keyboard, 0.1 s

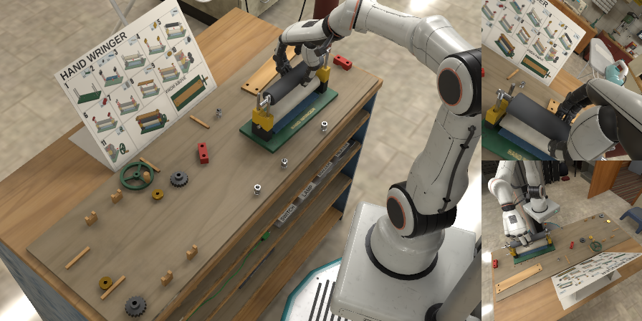R 156 1013 1109, 0 100 -1, -74 0 67, 37, tips 22 38 176, 34 96 178, 10 96 178, -15 61 79, -31 60 72. Camera 1172, 1 78 63, 100 -1 0

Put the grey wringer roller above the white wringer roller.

> d1 f4 x15
